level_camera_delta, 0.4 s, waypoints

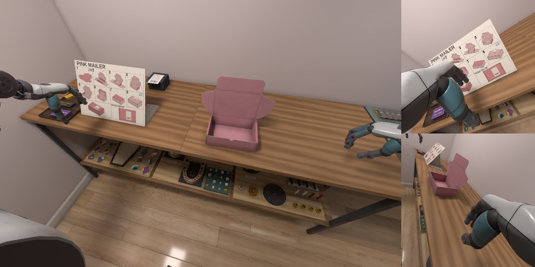R 589 486 346, -17 98 11, -50 -18 85, 28, tips 21 34 153, 30 82 155, 6 82 155. L -563 452 537, 2 100 9, -16 9 -98, 100, tips 21 2 153, 30 -118 155, 6 -118 155. Base. Head 14 49. Camera 636, 0 75 66, 100 0 0

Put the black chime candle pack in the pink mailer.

R497499501500500500501t500499500i500500500m500501500 L498502501500500500500t500500500i500500500m500500500 B514545500
